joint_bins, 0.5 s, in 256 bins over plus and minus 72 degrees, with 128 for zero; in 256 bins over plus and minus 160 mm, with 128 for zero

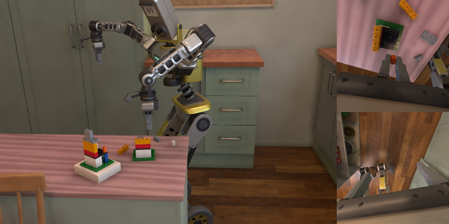R joints 137 63 -118 107 -67 98 -140, 386 -310 255, 0 0 -100, 0 -100 0, 110. L joints 6 128 -32 115 121 -56 -14, 293 469 129, 1 0 -100, -28 -96 0, 14. Torso joints 336. Base. Camera 636 1824 725, -28 -89 -36, -95 31 -3

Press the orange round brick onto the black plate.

129 129 128 129 128 128 128 255 129 129 127 129 128 128 128 1 128 130 128 128
